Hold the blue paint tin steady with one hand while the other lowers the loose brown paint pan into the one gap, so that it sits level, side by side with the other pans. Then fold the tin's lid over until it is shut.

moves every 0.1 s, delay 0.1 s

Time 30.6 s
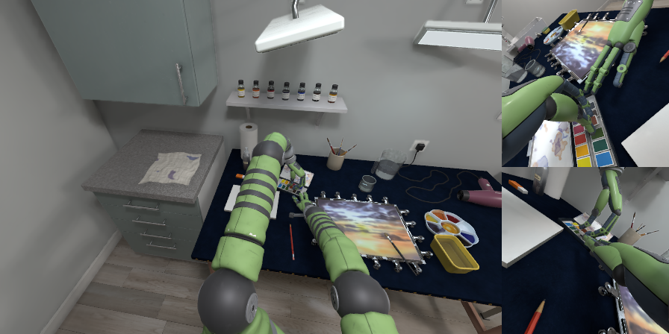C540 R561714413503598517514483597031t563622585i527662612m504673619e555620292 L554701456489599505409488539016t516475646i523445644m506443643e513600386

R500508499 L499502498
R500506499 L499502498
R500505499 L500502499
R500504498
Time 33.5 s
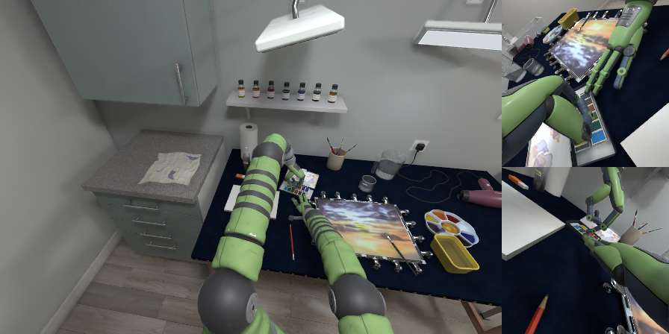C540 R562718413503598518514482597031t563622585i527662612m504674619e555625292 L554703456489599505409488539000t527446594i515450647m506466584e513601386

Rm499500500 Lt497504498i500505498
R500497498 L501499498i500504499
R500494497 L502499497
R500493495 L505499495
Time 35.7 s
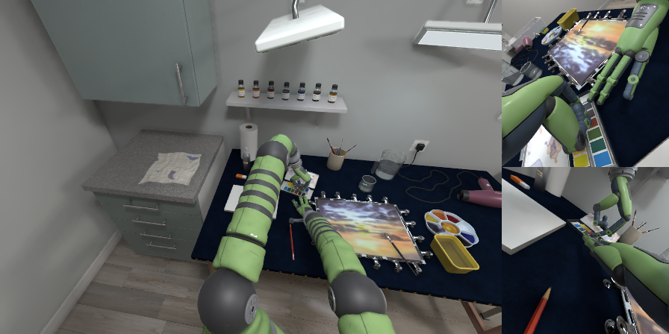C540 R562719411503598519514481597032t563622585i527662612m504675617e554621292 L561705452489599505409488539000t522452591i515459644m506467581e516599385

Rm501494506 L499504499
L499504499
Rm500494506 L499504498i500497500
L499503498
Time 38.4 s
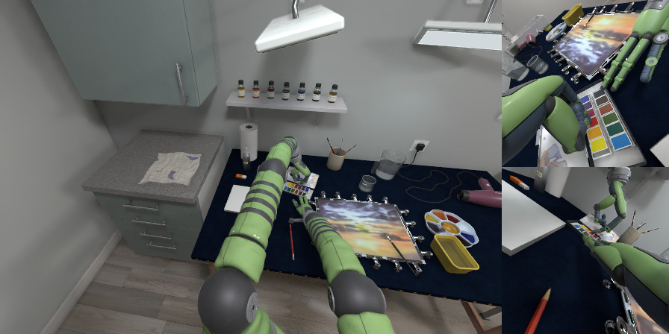C540 R562718411503598519514480597031t563622585i527662612m504674619e553621292 L562705462489599505409488539000t522452591i515457645m506467581e518619387

L498504499i500501499
L496503499i500501499
L496502499
L496501499
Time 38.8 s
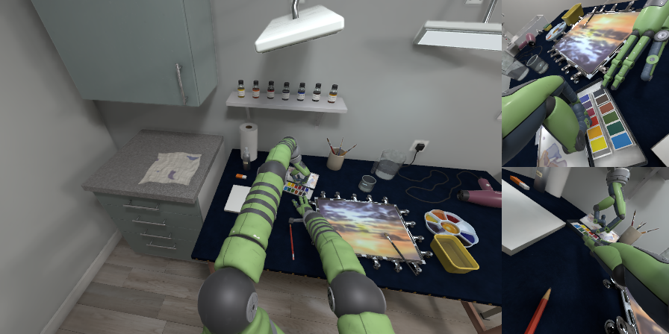C540 R562718411503598519514481597031t563622585i527662612m504674619e553621292 L562705463489599505409488539000t522452591i516460643m506467581e518621387

L497500499i500498501
L497497498
L498488497500498499500i499497501
L498479496500496498500i499497501
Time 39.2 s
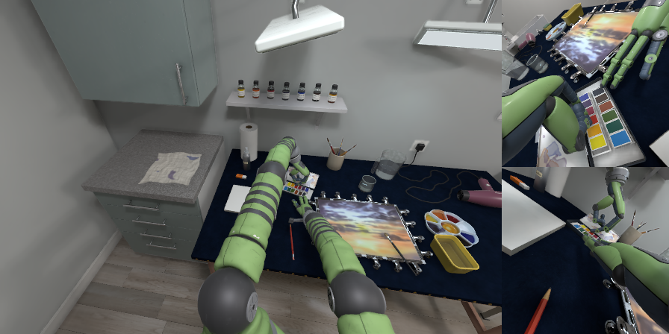C540 R562718411503598519514480597031t563622585i527662612m504674619e553621292 L561705463489599505409488539000t522452591i516460643m506467581e517622387

Rm500494507 L499473494499490496500
L499473492499484493500i500500501
L499476490498480491500i500501500
L498478490498478491500
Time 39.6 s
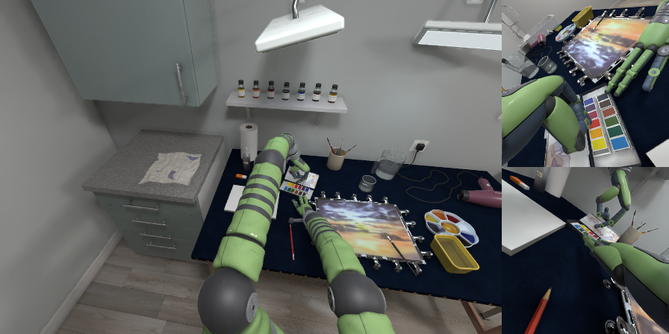C540 R562718411503598519514480597031t563622585i527662612m504674619e553621292 L561698462493600503405492529000t522452591i515458644m506467581e515609387

Rm501494506 L498480490498479491500
L498483491498481492500
L498486493499485494500e489474495
Rm501494506 L499490494499490496500
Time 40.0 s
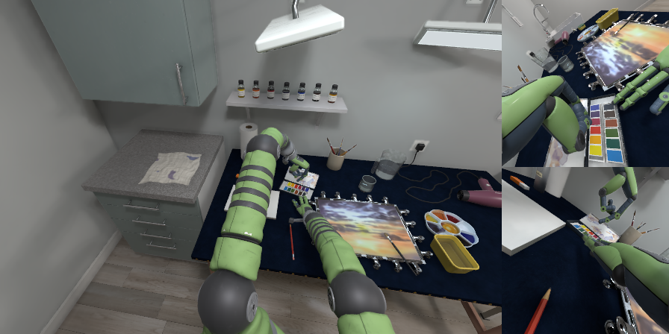C540 R562718411503598519514480597031t563622585i527662612m504674619e553621292 L562693459502600500400502507000t522452591i515459644m506467581e509594386

L499493496500494497500
hold
hold
hold
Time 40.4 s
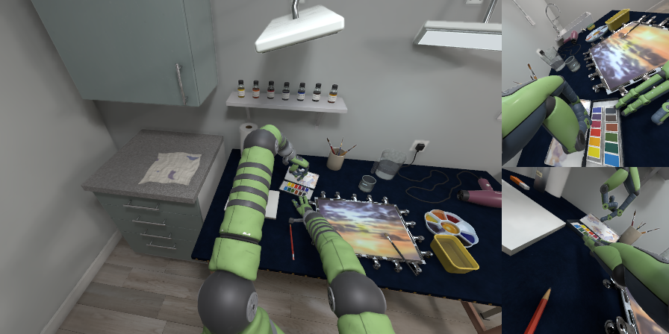C540 R562718411503598519514481597031t563622585i527662612m504674619e554621292 L562691458505600500400505500000t522452591i515459644m506467581e507589384

L500499499
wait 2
L501498500500498500500
Rm501494507 L503498502500495499500
L506497506501490498500
L509497510502485497500
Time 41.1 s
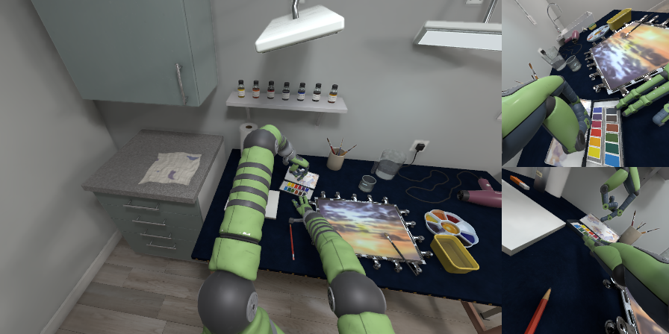C540 R562718411503598519514480597031t563622585i527662612m504674619e553621292 L562691459505600500400505498000t522452591i515459644m506467581e507589384

L512496514503480497500
L514495516503477496500
L515495517503476496500
L515495518503475496500
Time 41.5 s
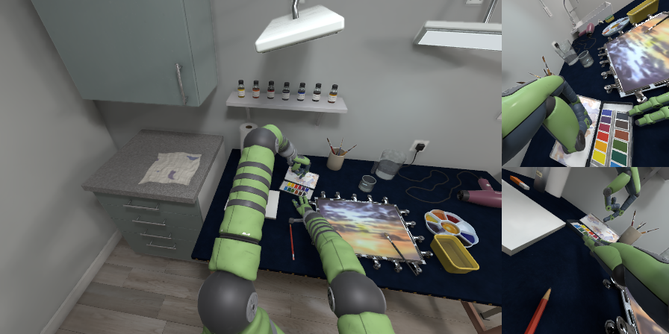C540 R562718411503598519514480597031t563622585i527662612m504674619e553621292 L566691463508600504402509480000t522452591i515459644m506467581e507587384

L515495518503475496500
L516495518503474495500
L516495518504474495500
L517496519504474495500
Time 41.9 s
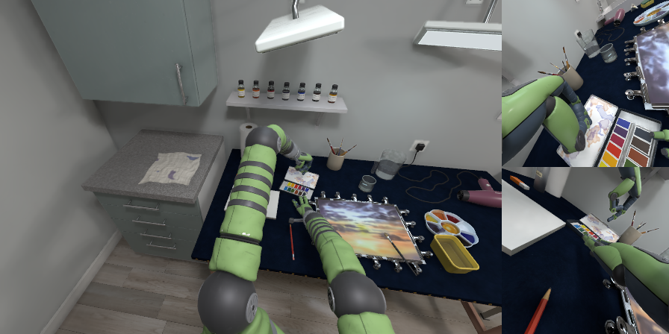C540 R562718411503598519514480597031t563622585i527662612m504674619e553621292 L570689469511599509412514455000t522452591i515459644m506467581e508586383

L518497520504475496500
L519498521503475496500
L520499522503475496500
L520499522503474496500
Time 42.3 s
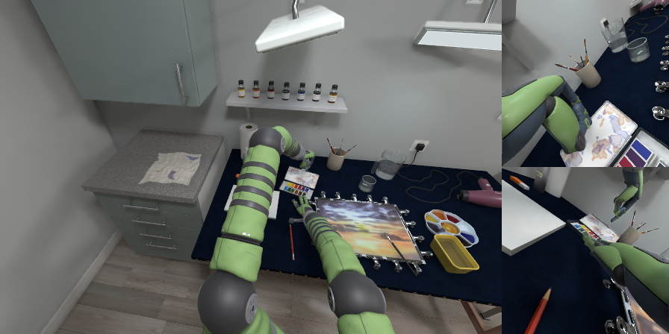C540 R562718411503598519514480597031t563622585i527662612m504674619e553621292 L576689476512598515428520433000t522452591i515459644m506467581e512587382

L520499521504475496500
L519501521504475496500
L516516517504480496500
L512535512503486497500
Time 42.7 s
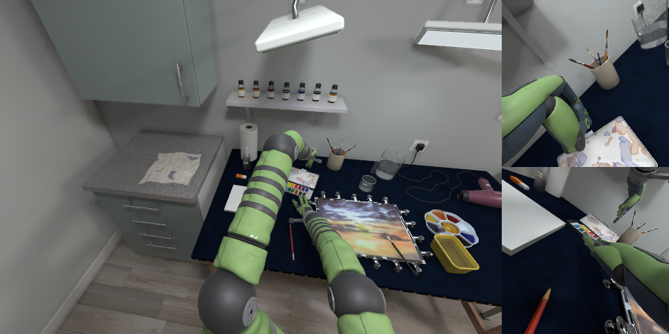C540 R562718411503598519514480597031t563622585i527662612m504674619e553621292 L582689484512597521450524417000t522452591i515459644m506467581e523591380

L506546506
L501547502
L497533496500498500500
L494516490500499500500
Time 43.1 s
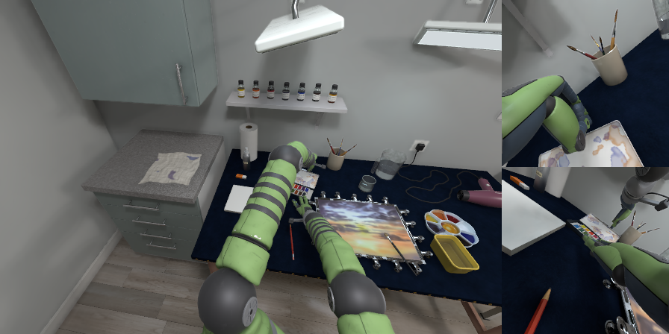C540 R562718411503598519514480597031t563622585i527662612m504674619e553621292 L585701487511596525460527412000t522452591i515459644m506467581e526603382

L491499483
L489487478
L489477477501501500500
L490472477
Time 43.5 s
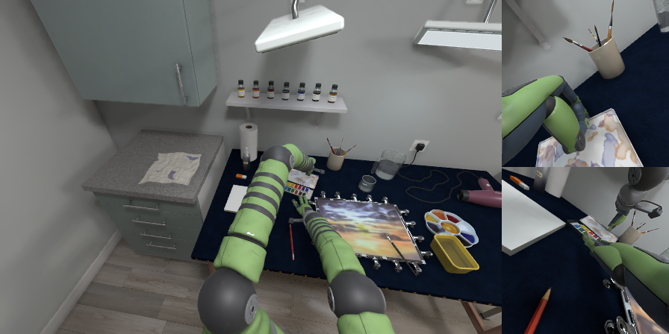C540 R562718411503598519514480597031t563622585i527662612m504674619e553621292 L583705484511596525461527412000t522452591i515459644m506467581e519602385

L490470477
Rm501493506 L488471476501500499500
L487473474502500499500
L485476472504500498500
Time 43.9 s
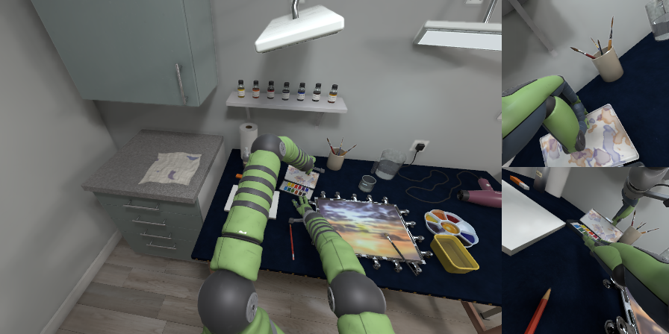C540 R562718411503598519514480597031t563622585i527662612m504674619e553621292 L580696477511596526461528412000t522452591i515458644m506467581e511592384

Rm501494506 L484480470506500497500
Rm501495506 L484484468507500497500e462484499
L483489466507500496500
R500500497m501494507 L483494465507500496500
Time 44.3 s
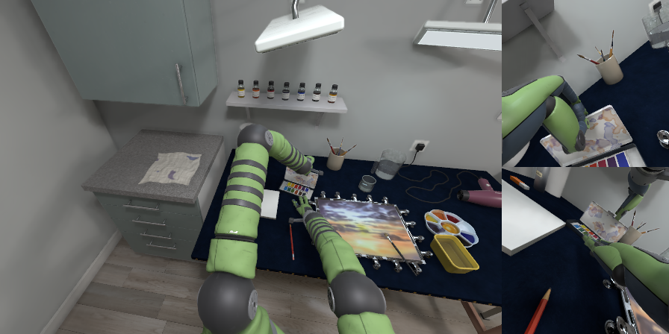C540 R562718411503598519514481597031t563622585i527662612m504673618e553621292 L575690469513594531462533414000t522452591i515459644m506467581e501584383

R500493492m501493508 L484498467507500496500
R500486486 L486503469507500497500
R503479472 L488505474506500497500
R508474459 L489508476506500497500
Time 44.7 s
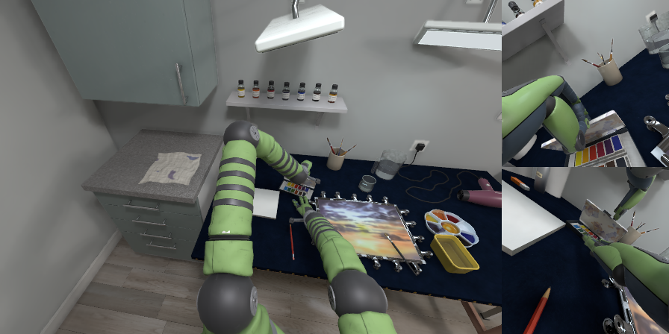C540 R562717410503598519514481597030t563622585i527662612m505671622e553618292 L570689459517591538463541417000t522452591i515459644m506467581e492581383

R512472449m499504496 L490510479505500497500
R515473443m499506494 L491513480505500498500
R517475441m499506494 L492515482504501498500
R517476441 L492518483503500499500
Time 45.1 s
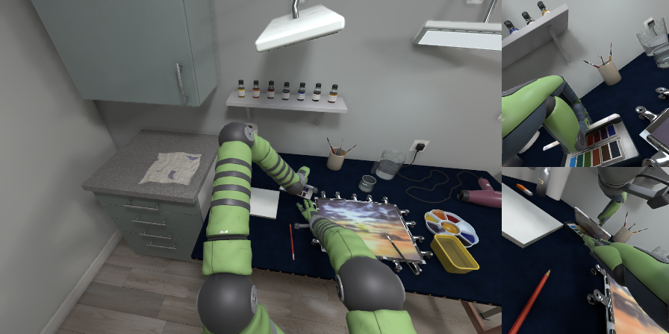C540 R565710396503598519514481597030t563622585i527662612m505671622e551597289 L567692453519588543465547419000t522452591i515459644m506467581e488583384

R516478445 L492520485e494518507
R514480451 L493521486501500500500
R511484462 L495519490
R508488472 L496517492
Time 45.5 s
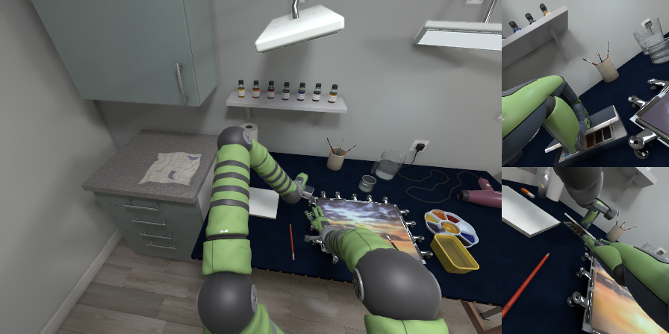C540 R570703380503598519514481597031t563622585i527662612m504674619e552581284 L565698449520587546465550421000t522452591i515459644m506467581e487588386

R504493483 L497514495
L498513497
L499511498
L499513498
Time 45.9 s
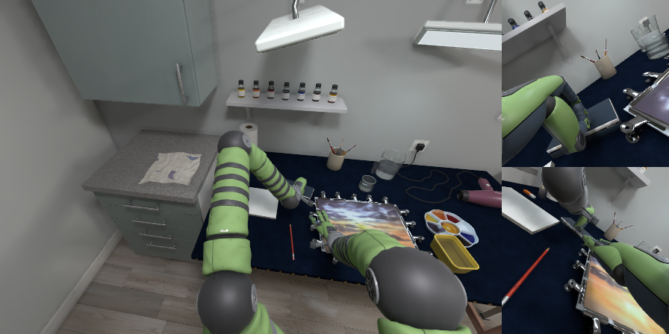C540 R572700373503598518514482597031t563622585i527662612m504674619e554575281 L564703447520586546465550421000t522452591i515459644m506467581e487592387

hold
hold
L499512499
hold
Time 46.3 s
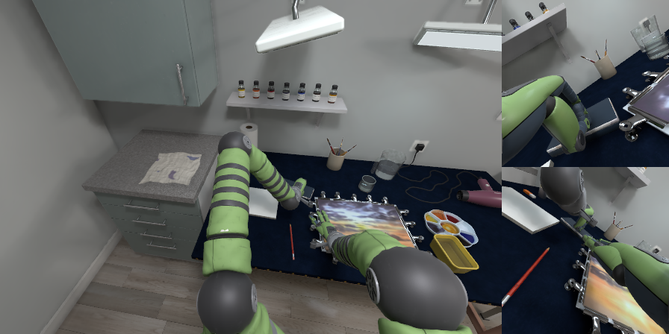C539 R572700373503598518514482597031t563622585i527662612m504674619e554576282 L565703448521586547465551422000t522452591i515458644m506466581e487593388

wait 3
R501499500
hold
Li500501501
R500499500
hold
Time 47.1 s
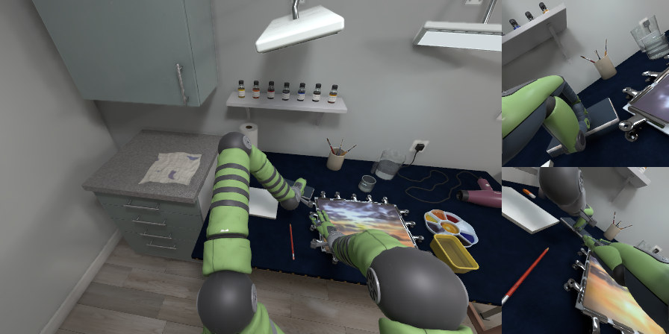C539 R573700373503598518514482597031t563622585i527662612m504674619e554576282 L565703448521586547465551422000t522452591i515459644m506467581e487593388

hold
L499505499
L499499499
L498487501498500501500
R500499499 L497476504496501501500
